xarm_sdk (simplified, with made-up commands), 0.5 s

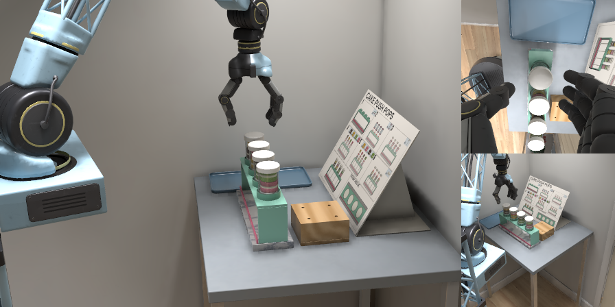R 647 252 252, 0 0 -100, 96 -27 0, 86, tips 0 -54 176, 30 52 178, 0 56 178, -30 52 178. Base. Camera -34 -1367 761, 34 88 -33, 93 -37 -4
arm.set_servo_cartesian([646.7, 251.9, 252.3, -180.0, 0.0, 74.3])
arm.set_gripper_position(479)
arm.move_thumb(0.0, -53.6, 175.7)
arm.move_index(30.3, 52.3, 178.0)
arm.move_middle(0.0, 55.6, 178.2)
arm.move_ring(-30.3, 51.8, 177.7)
base.move(0.0, 0.0, 0.0)

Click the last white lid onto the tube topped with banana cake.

arm.set_servo_cartesian([587.5, 226.3, 310.2, -179.8, 0.1, 74.3])
arm.set_gripper_position(475)
arm.move_thumb(0.0, -54.4, 175.6)
arm.move_index(30.3, 53.4, 178.0)
arm.move_middle(0.0, 53.6, 178.2)
arm.move_ring(-30.3, 52.6, 177.7)
base.move(0.1, 0.0, 0.0)
